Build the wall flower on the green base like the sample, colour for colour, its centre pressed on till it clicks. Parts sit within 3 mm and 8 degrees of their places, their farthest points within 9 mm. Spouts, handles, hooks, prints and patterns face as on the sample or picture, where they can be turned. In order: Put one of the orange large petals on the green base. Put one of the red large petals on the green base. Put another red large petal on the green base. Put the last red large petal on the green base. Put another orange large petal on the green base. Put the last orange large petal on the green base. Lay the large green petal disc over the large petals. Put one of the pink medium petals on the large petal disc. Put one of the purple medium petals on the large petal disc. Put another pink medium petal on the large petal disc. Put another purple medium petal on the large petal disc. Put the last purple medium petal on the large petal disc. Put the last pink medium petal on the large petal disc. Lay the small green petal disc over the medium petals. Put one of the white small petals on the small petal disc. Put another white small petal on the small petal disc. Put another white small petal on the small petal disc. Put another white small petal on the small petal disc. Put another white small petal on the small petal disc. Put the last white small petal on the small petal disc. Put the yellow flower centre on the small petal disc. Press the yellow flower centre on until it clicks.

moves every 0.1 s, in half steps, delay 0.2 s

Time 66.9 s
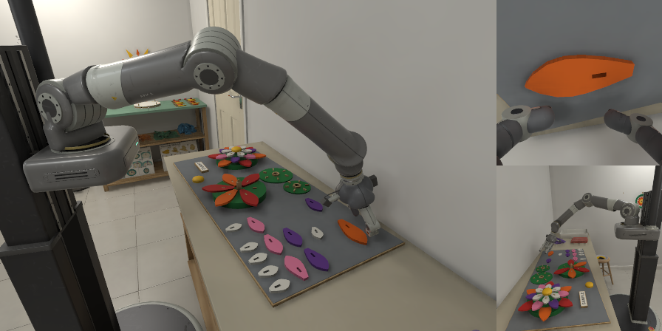C524 R584630433529595511501488599053t500461662i530625657m500537665r470625657e485508403

R490500501503560530500
R492502501506560530500
R492502503508560527500
R490504501512560525500
R490506499516558525500
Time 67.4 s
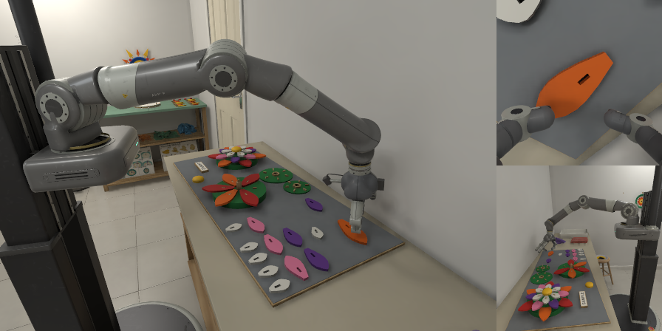C524 R581630433508600506553491584053t500461662i530625657m500537665r470625657e489517416

R492506497518558523500
R492508497518554519500r500502498
R492508497517546515500r500502498
R492508497515536511500t500499501
R496506496511526507500
